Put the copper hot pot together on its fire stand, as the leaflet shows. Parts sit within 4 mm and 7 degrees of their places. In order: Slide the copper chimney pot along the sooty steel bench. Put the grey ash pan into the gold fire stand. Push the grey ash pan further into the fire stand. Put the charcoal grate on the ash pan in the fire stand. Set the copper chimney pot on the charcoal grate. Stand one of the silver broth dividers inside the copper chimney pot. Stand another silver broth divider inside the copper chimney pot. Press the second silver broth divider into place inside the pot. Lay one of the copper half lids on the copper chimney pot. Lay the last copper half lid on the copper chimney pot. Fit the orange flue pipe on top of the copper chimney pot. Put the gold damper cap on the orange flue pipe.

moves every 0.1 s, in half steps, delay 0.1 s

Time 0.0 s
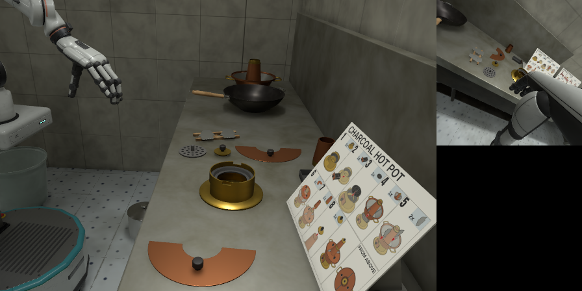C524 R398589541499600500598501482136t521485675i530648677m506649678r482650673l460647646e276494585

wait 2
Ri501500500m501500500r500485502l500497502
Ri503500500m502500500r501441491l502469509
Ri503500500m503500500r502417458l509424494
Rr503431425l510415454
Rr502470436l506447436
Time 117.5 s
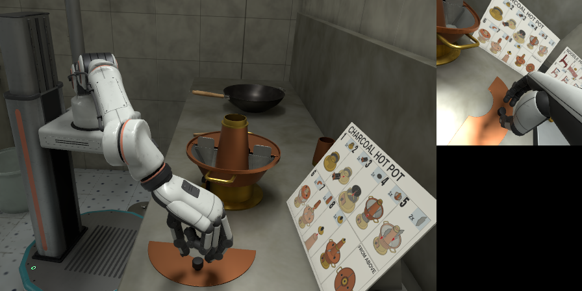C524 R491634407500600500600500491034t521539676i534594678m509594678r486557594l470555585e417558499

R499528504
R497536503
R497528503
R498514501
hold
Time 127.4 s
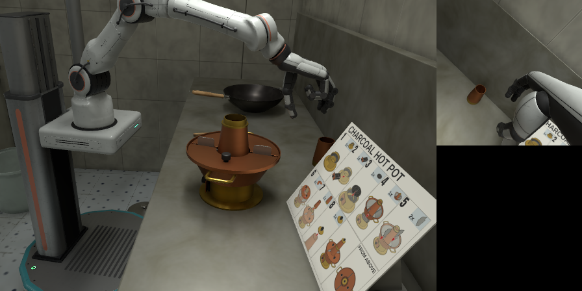C524 R573586515519598502597481518072t521520676i534612678m509613678r486557594l470555585e436517550

R561550570502488499500
R560554572503488497500
R557556569501488496500
R554560566501490498500
R550564558502490499500
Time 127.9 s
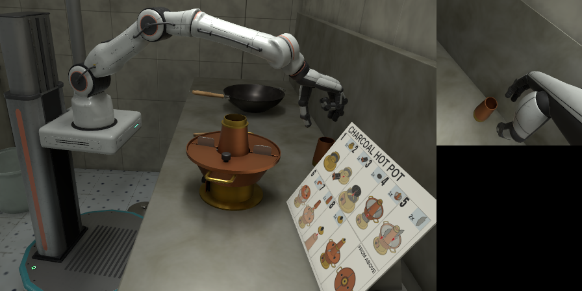C524 R589601534519598505594481529072t521520676i534612678m509613678r486557594l470555585e450530552

R544566548503492497500
R534560533503496497500
R522546519501498498500
R512528503
R502512499501500498500
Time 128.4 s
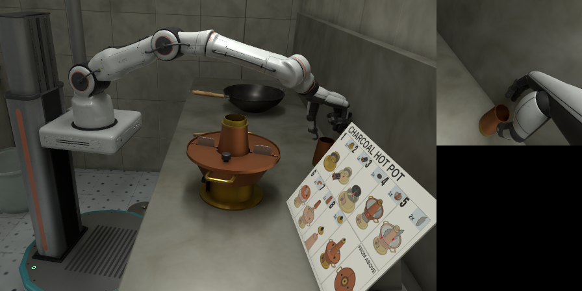C524 R599616544518598507592480534072t521520676i534612678m509613678r486557594l470555585e460545554

hold
hold
hold
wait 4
R498510499
R498522499
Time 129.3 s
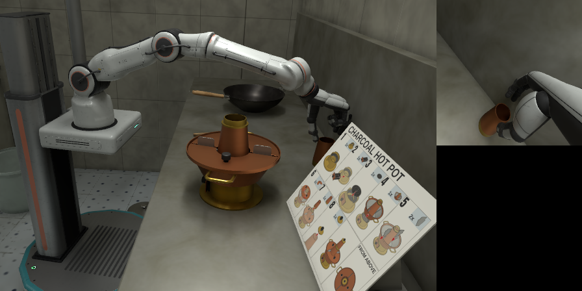C524 R600617543519598507592480534072t521520676i534612678m509613678r486557594l470555585e461547554

R498532499
R498532499
R498530499
R498524499
R498512499
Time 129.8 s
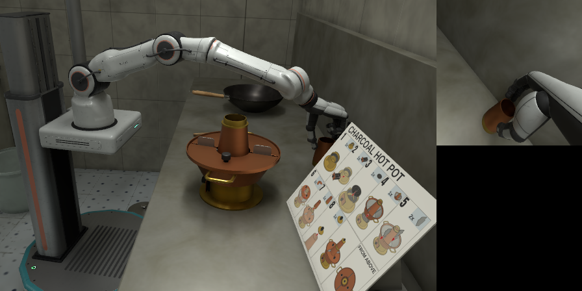C524 R600625543519598507592480534072t521520676i534612678m509613678r486557594l470555585e462549553

hold
hold
Rt500504500i500497500m500497500
Rt500506500i500495500m500495500
Rt500506500m500495500
Rt500504500i500495500m500495500
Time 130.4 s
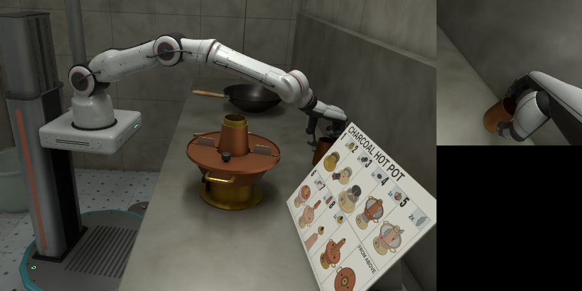C524 R600627543519598507592480534066t521523676i534610678m509610678r486557594l470555585e462550553

Rt500504500i500495500m500495500
Ri500495500m500495500
Rt501500500i499500500m500499500
Rt501509499i499497500m500497499r500501498l501501498
Rt501518497i499493499m500493498r500500496l501501496
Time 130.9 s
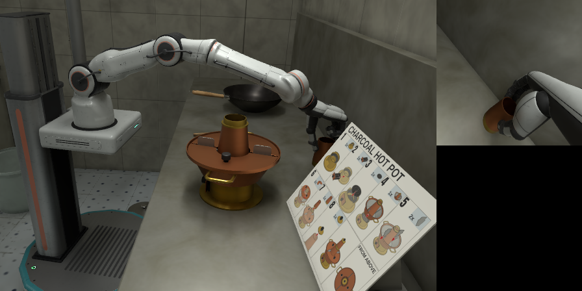C524 R600626543519598507592480534058t521526677i534606678m509605678r486557594l470555585e462550553

Rt501523496i499489498m500490497r500500496
Rr500500496l501501496
Rt502522496i499487498m500488497r500500496l501501497
Rr500501496l501501497
Rr500501496l500501497
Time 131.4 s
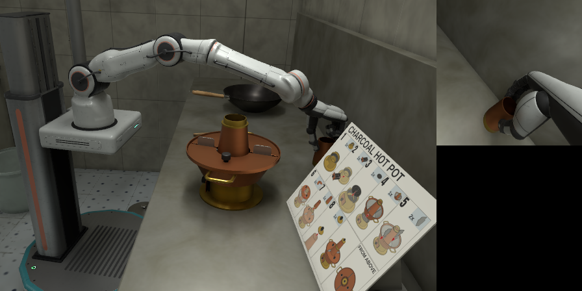C524 R600626543519598507592480534055t521528677i534604678m509604678r486557587l470557578e462550553

Rt502523495r500501496l500501497
R498496499
R496482499r500501496l500501497
R494462498
R481438493
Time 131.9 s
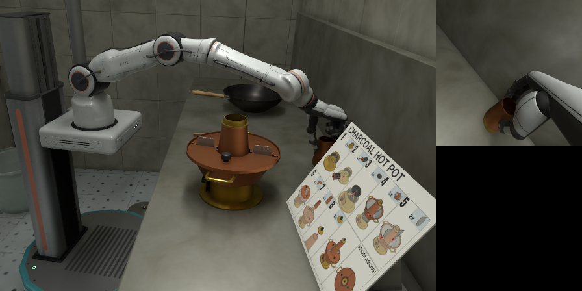C524 R600625543519598507592480534054t521528677i534604678m509604678r486558582l469559574e462549553

R466426482r499502498l500500499
R451418469
R443416461500502500500
R436420454
R433424451501502502500
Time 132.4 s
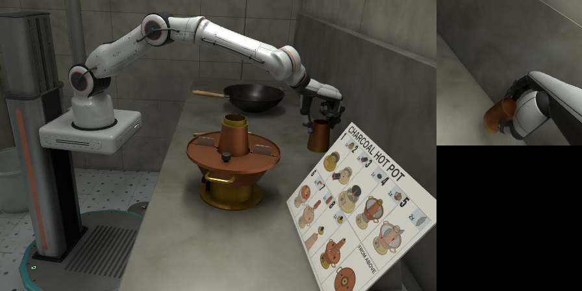C524 R589605536520598507592479533054t521528677i534604678m509604678r486560580l469559572e453534552

R431430451501502502500
R429430450499502502500
R427432450499502502500
R425432451501502502500
R425436451501504502500
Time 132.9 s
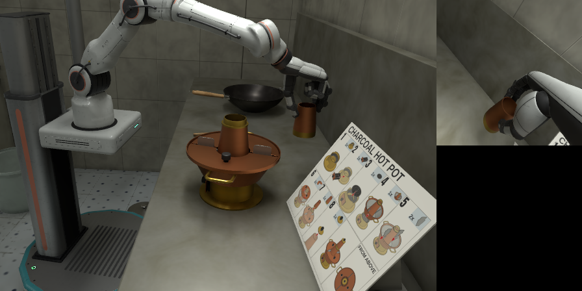C524 R570587523521598506593478530054t521528677i534604678m509604678r486560580l469559572e438518550

R423438449
R421440450499502504500
R420442452499502504500
R418442453501502502500
R416444453501502502500t503523495r500502499
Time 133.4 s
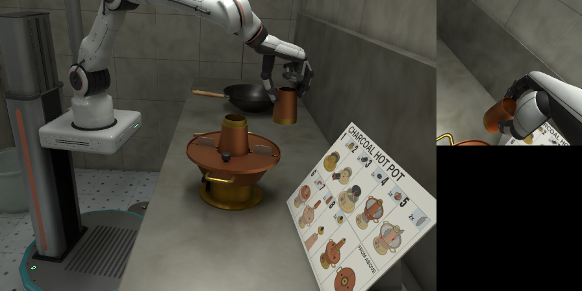C524 R550571509521598506594479527054t521528677i534604678m509604678r486560580l469559572e424508550

R414446452499504502500
R411448454
R411454454501502502500
R409462453
R414478459
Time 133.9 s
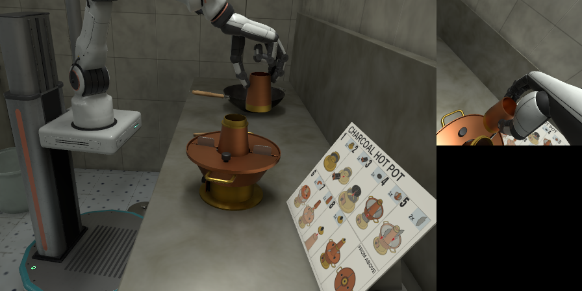C524 R527558496521598505594478525054t521528677i534604678m509604678r486561579l469559572e410502552

R421494465499502504500
R447514476
R474526490
R492520498
hold
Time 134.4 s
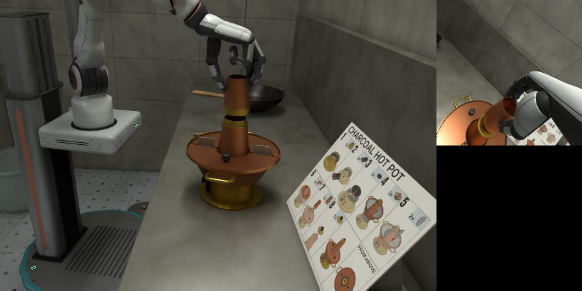C524 R513560490520598505595479524054t521528677i534604678m509603678r486561579l469559572e403500553

hold
hold
R498498501
hold
hold
R497498503
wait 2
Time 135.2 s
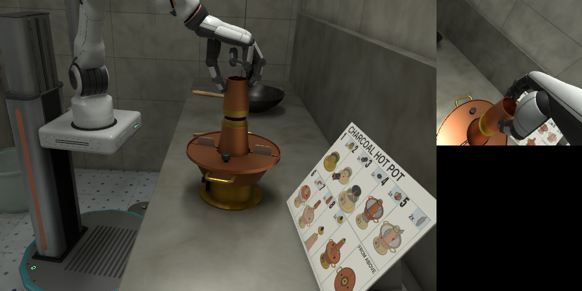C524 R513561490520598505595480524054t521528677i534604678m509603678r486561579l469559572e404500553

hold
R499508502502500501500
R502518501
R502524501
R499522502
R498518501500500500500
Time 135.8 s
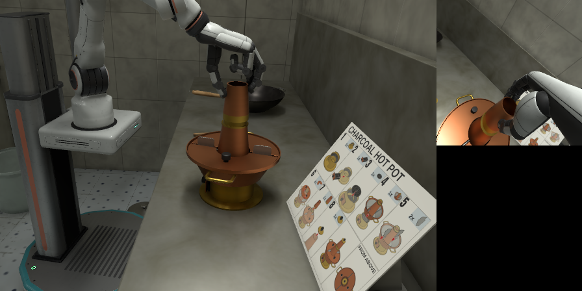C524 R513565490519598506595480524054t521528677i534604678m509603678r486561579l469559572e404500552

R498512501
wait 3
R498500501t502518497i499491498m500492498
Rt500506499i499497499m500497499
Rt500499500i500501500m500501500
Rt500499500i500501500m500501500
Rt500498500i500502500m500501500
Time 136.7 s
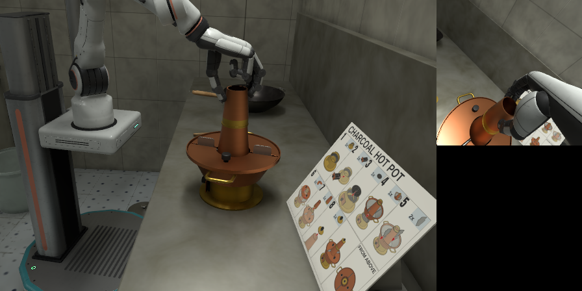C524 R513568490519598506595480524057t521527676i534605678m509605678r486561579l469559572e404500552

Rt500498500i500502500m500502500
Rt500495500i500505500m500506500r500499502l500499502
Rt500495500m500506500
Rt500497500i499503500m500504500r500497508l501497507
Rm500501500r500498505l501499505
R499494502r500498509l502497505
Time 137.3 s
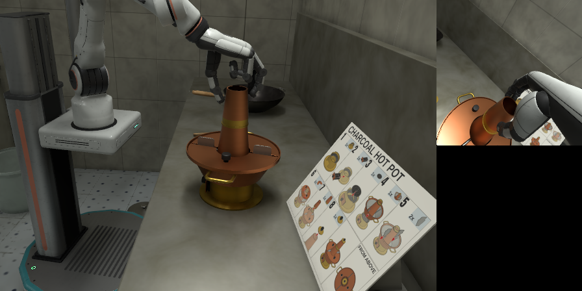C524 R513568490519598506595480524069t521521677i534611678m509612678r486560583l469557575e404500552

R499480502r500499507l501498504
R498464501r500499506l501498504
R497448503498500499500
R497442510496498499500t500503500i500497500m500497500r500500502l500501502
R494468542496490499500t500509500i500492500m500491500r500500501
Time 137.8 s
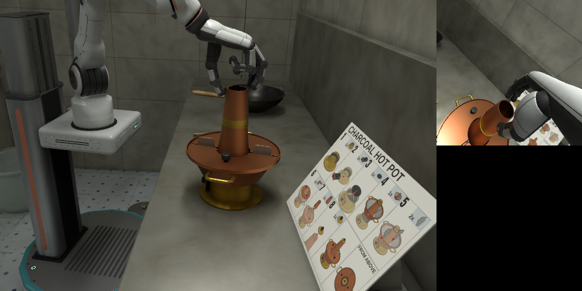C524 R513561490519598506595480524069t521521677i534611678m509612678r486557593l470554583e404500553

R492506572496484501500t500512500i500488500m500488500
R492542585494480505500t500511500i500488500m500488500
R493560583496478507500t500510500i500490500m500494500
R494572577496476507500t500507500i500495500m500494500
R495578576496474505500t500503500i500497500
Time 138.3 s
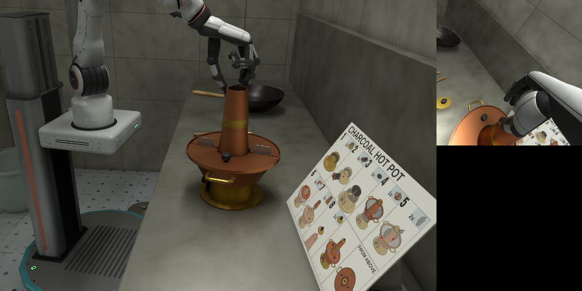C524 R511565507516599503591484538041t521535677i534596678m509597678r486557594l469555584e400497560

R493576573496474505500t500499500m500499500
R494576571496474505500t500505499i500496499m500497499r500500498l501501499
R494578571494472505500t500502500i500499500m500499500r499500500l501500501
R494582571494470505500t500505499i500498499m500497499r500500499l501500500
R495582569494470505500t500499500i500502500m500501500r500500501l500500501
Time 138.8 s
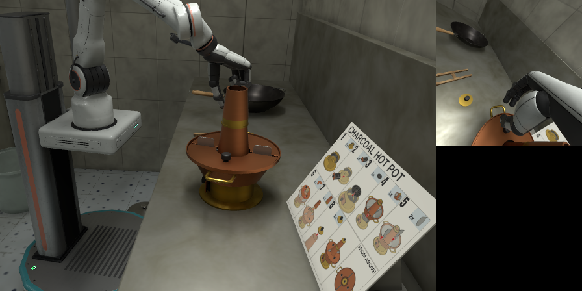C524 R510586527511599501579490560030t521541676i534591678m509593678r486557593l470556584e402497563

R496580565496470505500
R495582567496470505500i500502501
R496582565499472504500
R494584565498472506500
R495584561500474506500
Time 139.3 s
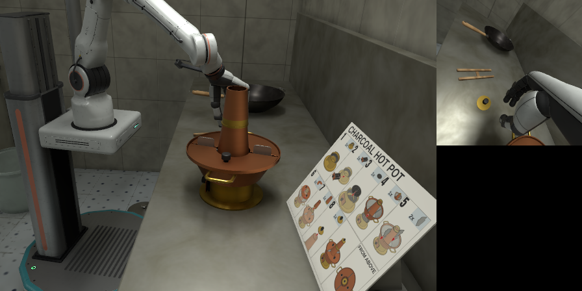C524 R509609545506600499560497580032t521540676i534594678m509594678r486557594l470556585e410499562

R497580555502478507500
R497570547503482505500
R499552533503488503500
R498536520501492502500
R498516508
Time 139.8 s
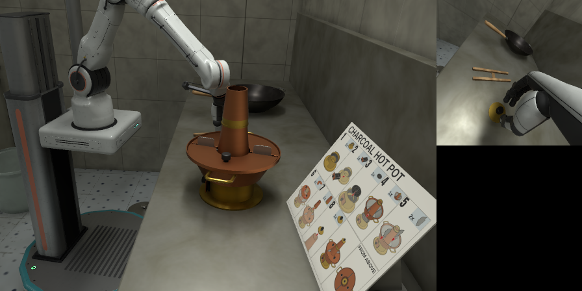C524 R508630559500600500543500590032t521540676i534594678m509594678r486557594l470556585e422505560

hold
R498498499
hold
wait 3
R498496499
hold
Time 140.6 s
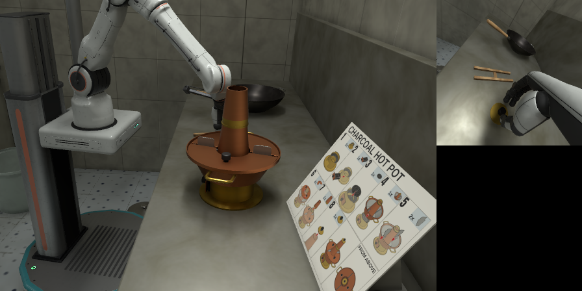C524 R508632560500600500542500591032t521540676i534594678m509594678r486557594l470556585e424506560

hold
hold
R498516499
R498530499
R496536499
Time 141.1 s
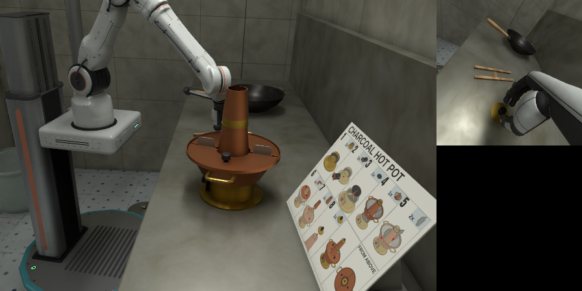C524 R508634560500600500541500591032t521540676i534594678m509594678r486557594l470556585e424506560

R498530499500502500500
R498518499
hold
hold
Rt500502501i500497500m500498501
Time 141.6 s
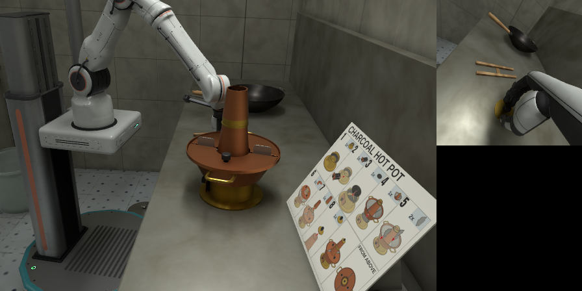C524 R508640560499600500542500591032t521540676i534594678m509594678r486557594l470556585e427508558

Rt500504501i500494500m500496501
Rt500505500m500495500
Rt500506500i500494500m500494500
Rt500506500i500494500m500494500
Ri500494500m500494500
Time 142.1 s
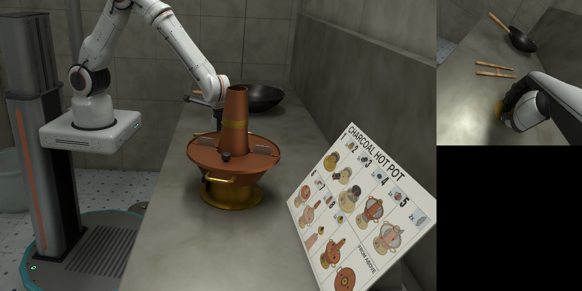C524 R508640560499600500542500591020t522546677i534586678m509587678r486557594l470556585e427508558

Rt500500499i500499499m500494499
Rt500503499i500497499m500498499
Rt501510497i499495498m500497498r500500498l500500498
Rt501516496i499493498m499496498r500500496l501500496
Rt501514496r500500496l501501496
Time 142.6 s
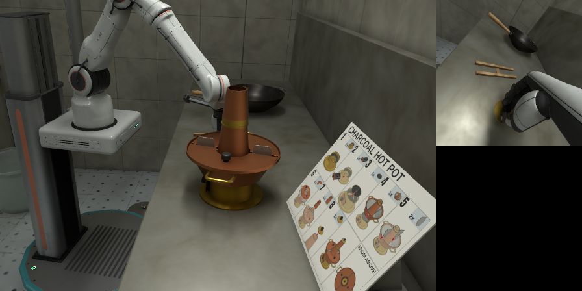C524 R508640560499600500542500591015t521547677i534583678m509583678r486557593l469556584e427508558

Rm500495498r500500496l501501496
Rr500500496l501501496
Ri498493498r500500496
Rr500501496l500501497
R498496501r500501496l500501497
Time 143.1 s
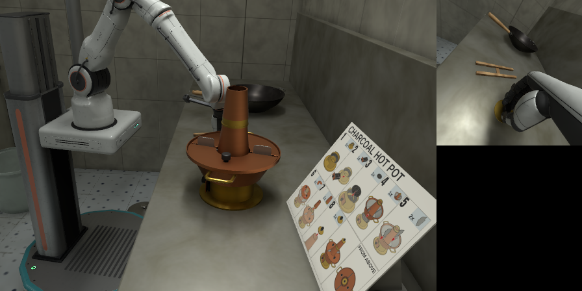C524 R508640560499600500542500591014t521548676i534584678m509583678r486557586l470557577e427508558

R498480501
R499460498t502512497r499501496l500501497
R503436488500504500500t502513497i499492498m499494498
R507416475500508500500t502514496m499494497r499502498l500501498
R511404463500510500500t502516495i498491497m499493497r500502499
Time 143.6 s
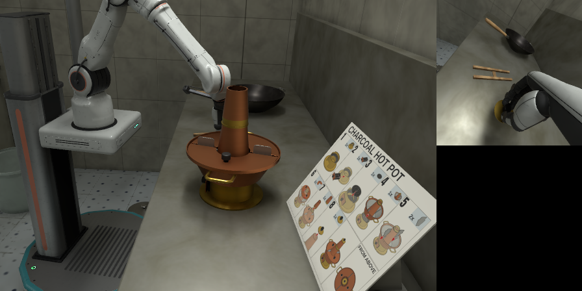C524 R509629558500600500544500590014t521548677i534584679m509583678r486558581l469559573e423505560

R513400456500514500500t502517495i498490497r500502499
R513398449502516501500m500493497r500502499
R511400447502516501500
R512402443499518502500i497490496
R510404443499520502500
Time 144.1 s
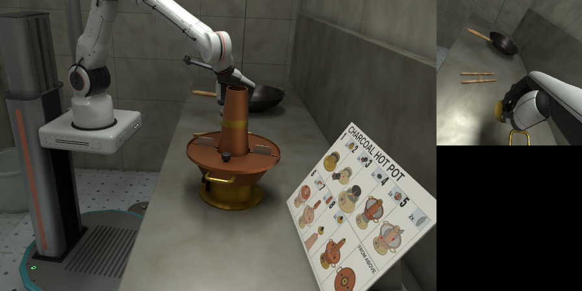C524 R512603545500600501556499583013t521549677i535584679m509583678r486561580l469559572e414501561

R509404440500520500500
R508404438498520499500
R508408438498520499500
R506410435499520502500
R503410432499520502500
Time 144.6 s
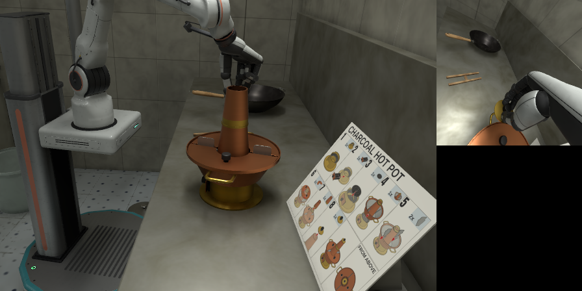C524 R515577528500600501571499571013t521549677i534584678m509583678r486561580l469559572e411500559

R501414432500520500500
R498416429498518499500
R497418424498518499500
R494422419500516500500
R491434414500516500500
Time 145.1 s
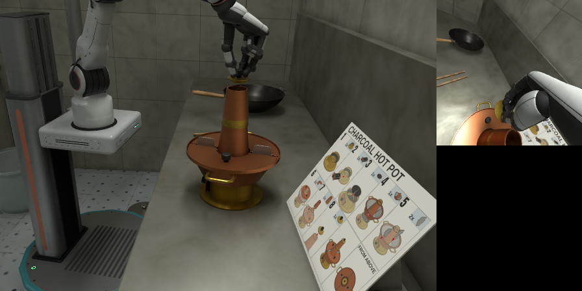C524 R515554508500600501582499557013t521549677i534584678m509583678r486561580l469559572e413503553

R491464416498512499500
R488496426498510499500
R491524454
R496532484498504499500
R498522499
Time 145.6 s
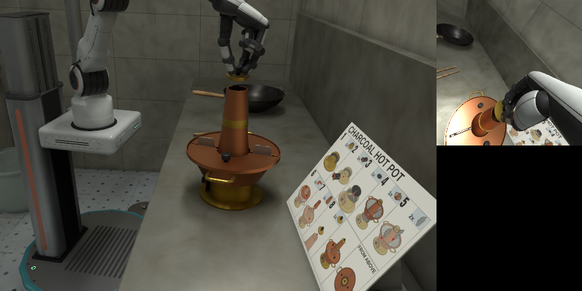C524 R513551490500600502587499549013t521549677i534584678m509583678r486561580l469559572e417509542

hold
hold
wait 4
R497498503
hold
hold
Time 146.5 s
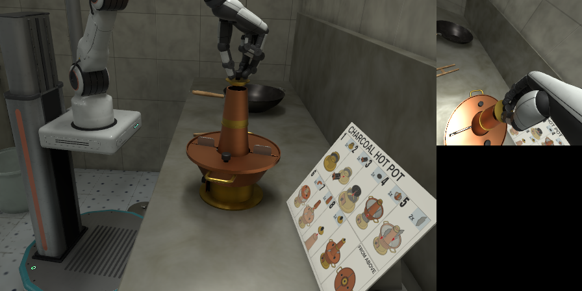C524 R513553490500600500588499548013t521549677i534584678m509583678r486561580l469559572e416508543

hold
R499504502504500501500
R499512502506500500500
R498518499
R496518501
R497514503
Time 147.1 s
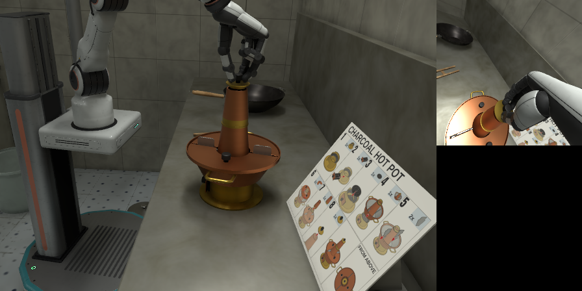C524 R513556490500600503588498548013t521549677i534584678m509583678r486561580l469559572e417509542

R497508503
R498502501
hold
hold
R498500501t502512496i498492497m500495498
Rt501504499i499497499m500498499
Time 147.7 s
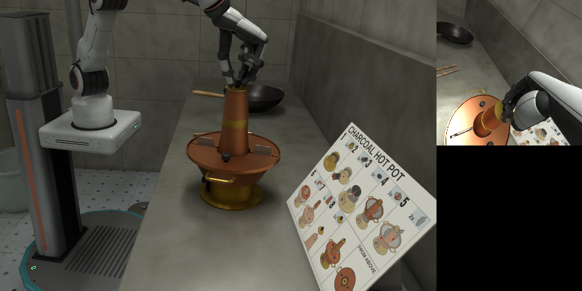C524 R513558490500600503588498548013t521549677i534584678m509583678r486561580l469559572e416508542

Rt500499500i500501500m500501500
Rt500499500i500501500m500502500
Rt500498500i500502500m500502500
Rt500498500i500502500m500502500
Rt500495500i500506500m500506500r500499502l500499502
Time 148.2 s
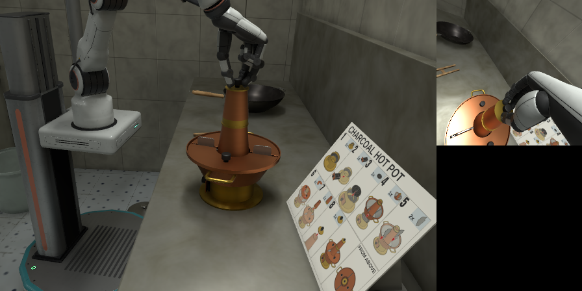C524 R513558490500600503588498548018t521546677i534586678m508585678r486561580l469559572e416508542

Rr500500505
Ri500503500r500498505l501497507
Rr500495506l501498504
R498494501r500497506l502497505
R498482501r500498505l501498504
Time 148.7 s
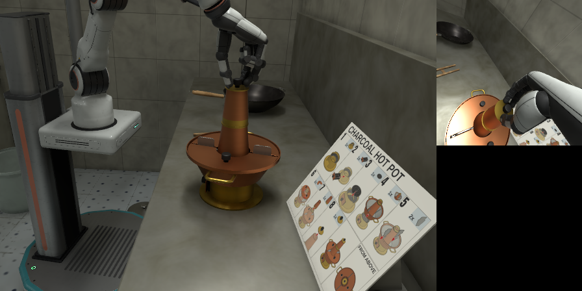C524 R513559490500600503588498548028t521542677i534591678m509591678r486558586l469556578e416508542

R494468505
R480456513r500500503l500500502
R462454524l500501502
R439458537r500501502
R428468546r500501502l501501502
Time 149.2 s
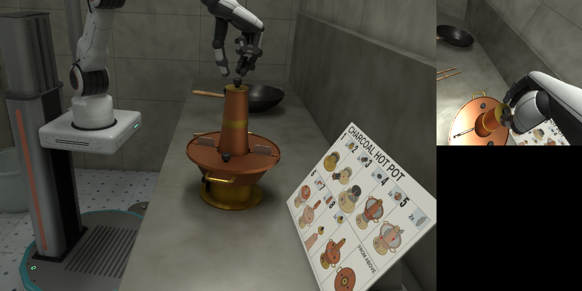C524 R509550493501600503588498548028t521542677i534591678m509591678r486556592l470555583e413506545

R429472544
R437476538
R452482530
R469490522
R485496510
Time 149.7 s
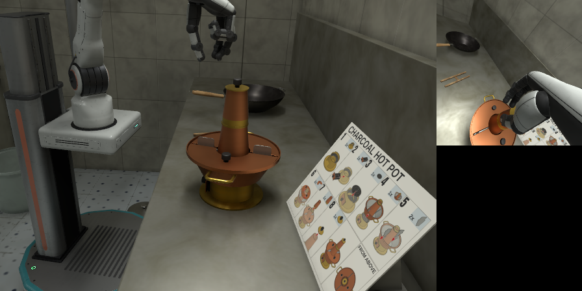C524 R493543503502600503588497548028t521542677i534591678m509591678r486557594l470556585e399497558

hold
R498498499
hold
hold
hold
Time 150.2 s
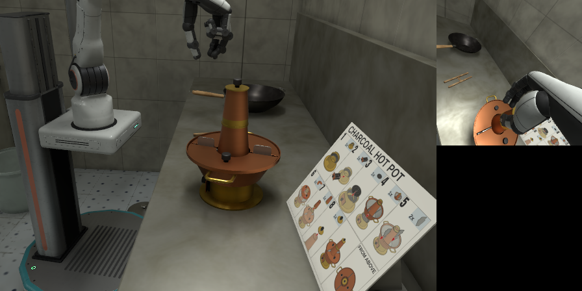C524 R491543504501600503588498548028t521542677i534591678m509591678r486557594l470556585e398497560

hold
hold
hold
hold
hold
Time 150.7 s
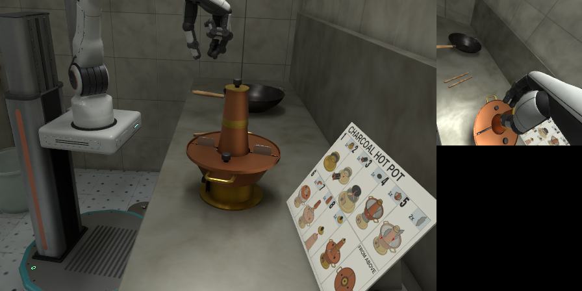C524 R491543504500600503588498548028t521542677i534591678m509591678r486557594l470556585e398497559

hold
hold
hold
hold
hold
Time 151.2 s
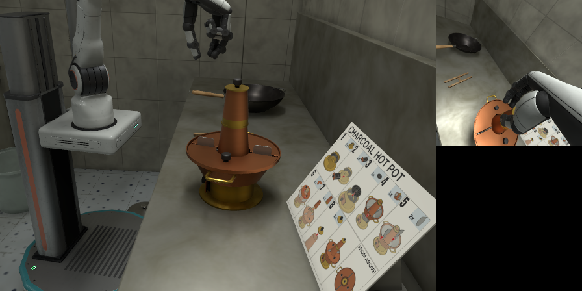C524 R491543504500600503588498548028t521542677i534591678m509591678r486557594l470556585e398497559

done
